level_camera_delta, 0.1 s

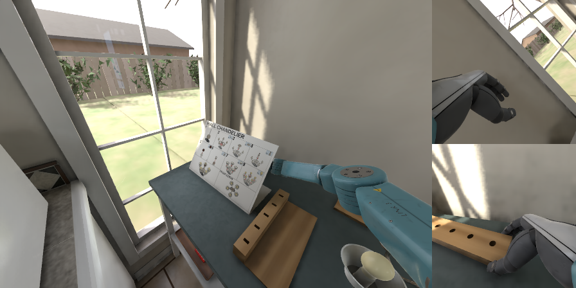R 270 514 665, -41 74 53, 79 0 62, 65, tips 15 4 124, 21 84 125, 4 84 125. L -582 -165 166, -18 82 54, 26 57 -78, 30, tips 16 -24 124, 21 -69 125, 4 -69 125. Base. Head -18 28. Camera 535, 0 48 88, 100 0 0

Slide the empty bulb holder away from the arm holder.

R501499500500501501487i500501501m500500500 L500500500t500500500i500500500m500500500 E500500
